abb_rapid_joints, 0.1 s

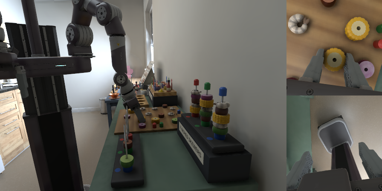R joints -17 10 31 125 0 15 32, 309 -114 230, 0 0 -100, -26 -97 0, 94. L joints 25 25 85 70 -137 23 -1, 311 372 31, 15 37 -92, 92 -40 -1, 40. Torso joints 888. Base. Camera 921 -23 317, -81 55 -23, 57 82 -4
T_ROB_R: MoveAbsJ [-16.6,9.5,30.8,124.6,0.0,15.0,31.5], vmax, fine, tool0;
T_ROB_R: g_MoveTo 94.0;
T_ROB_L: MoveAbsJ [25.1,25.1,85.1,69.8,-137.2,23.2,-1.5], vmax, fine, tool0;
T_ROB_L: g_MoveTo 40.4;
Set_torso [888.2];
Set_base [0.0,0.0,0.0];

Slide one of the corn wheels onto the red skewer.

T_ROB_L: MoveAbsJ [25.4,25.0,85.0,69.8,-137.4,22.9,-1.5], vmax, fine, tool0;
T_ROB_L: g_MoveTo 36.5;
Set_base [0.1,-0.1,0.0];
